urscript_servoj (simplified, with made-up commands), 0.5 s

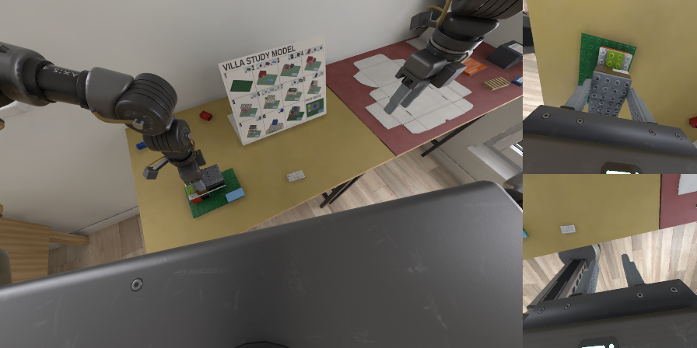R joints 148 59 -130 128 -83 28 -43, 381 -407 314, 0 1 -100, 24 -97 -1, 42. L joints 100 17 -113 124 -68 -3 -62, 400 130 106, 0 0 -100, 97 23 0, 63. Torso joints 744. Camera 111 -14 620, 45 -10 -89, -21 -98 0
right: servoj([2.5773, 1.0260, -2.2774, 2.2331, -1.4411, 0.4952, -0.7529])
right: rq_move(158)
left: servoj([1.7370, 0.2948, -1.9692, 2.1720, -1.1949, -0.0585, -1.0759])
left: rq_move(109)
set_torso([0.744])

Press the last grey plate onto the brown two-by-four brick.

right: servoj([2.5771, 1.0245, -2.2774, 2.2304, -1.4414, 0.4962, -0.7547])
left: servoj([1.7405, 0.2945, -1.9660, 2.1773, -1.1974, -0.0557, -1.0702])
left: rq_move(83)
